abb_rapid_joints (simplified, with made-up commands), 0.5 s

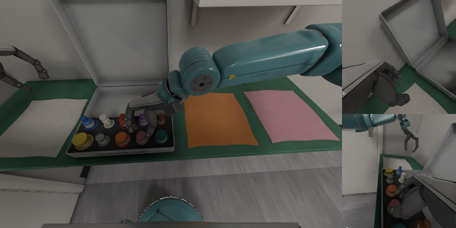R joints 121 22 -99 118 -84 36 -134, 387 90 79, -42 23 -88, 51 86 -2, 36, tips 15 21 125, 21 73 126, 4 72 125. L joints 101 88 -60 106 99 -72 14, 525 417 151, -3 -20 -98, -99 15 0, 43, tips 15 -18 124, 21 -76 126, 4 -76 126. Torso joints 115. Base. Camera 235 0 374, 59 0 -81, 0 -100 0
T_ROB_R: MoveAbsJ [121.2,22.3,-99.4,118.4,-84.5,35.9,-133.7], v10, fine, tool0;
T_ROB_R: g_MoveTo 36.0;
T_ROB_R: Set_thumb [15.1,21.3,124.7];
T_ROB_R: Set_index [21.5,72.6,125.8];
T_ROB_R: Set_middle [3.7,72.1,125.1];
T_ROB_L: MoveAbsJ [100.7,88.1,-60.4,105.7,98.9,-71.8,13.9], v10, fine, tool0;
T_ROB_L: g_MoveTo 43.3;
T_ROB_L: Set_thumb [14.8,-17.9,124.1];
T_ROB_L: Set_index [21.2,-76.3,125.8];
T_ROB_L: Set_middle [3.8,-76.0,125.5];
Set_torso [115.4];
Set_base [0.0,0.0,0.0];

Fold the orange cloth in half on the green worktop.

T_ROB_R: MoveAbsJ [129.4,33.6,-98.4,125.7,-83.7,41.1,-127.2], v150, fine, tool0;
T_ROB_R: g_MoveTo 36.3;
T_ROB_R: Set_thumb [14.8,21.1,124.8];
T_ROB_R: Set_index [21.4,72.7,125.8];
T_ROB_R: Set_middle [3.8,71.7,125.0];
T_ROB_L: MoveAbsJ [101.7,78.1,-59.1,117.8,86.9,-75.8,36.3], v200, fine, tool0;
T_ROB_L: Set_thumb [15.0,-17.6,124.1];
Set_torso [116.3];
Set_base [0.0,-0.2,0.0];
